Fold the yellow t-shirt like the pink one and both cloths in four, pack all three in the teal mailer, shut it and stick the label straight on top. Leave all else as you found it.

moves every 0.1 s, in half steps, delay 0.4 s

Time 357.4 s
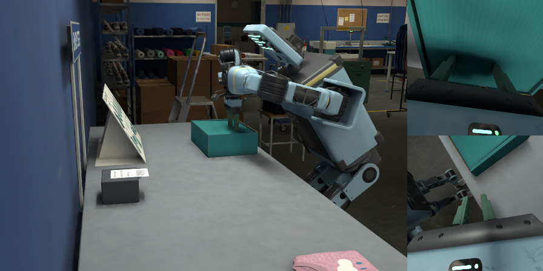C513 R534578776509591460401514510025e552555866 L533599708505600502478499598080e562547637

L500446500
L499446498
L499450489
L501452479
L501454470
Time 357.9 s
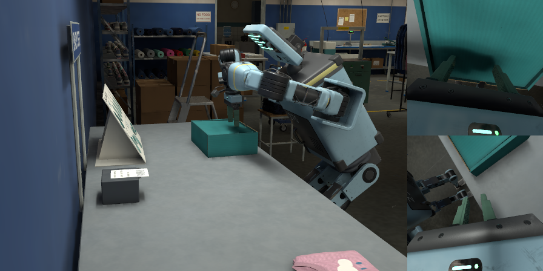C513 R534578776509591460401514510025e552555866 L533593708505600502478499598080e563545637

L501460470
L500476482
hold
L500500500
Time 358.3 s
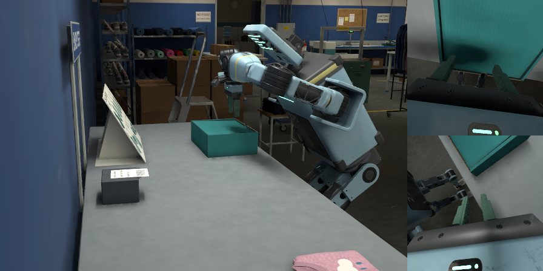C513 R534578776509591460401514510025e552555866 L533583705505600502478499598080e565540636

hold
hold
hold
B502502500
B508509500
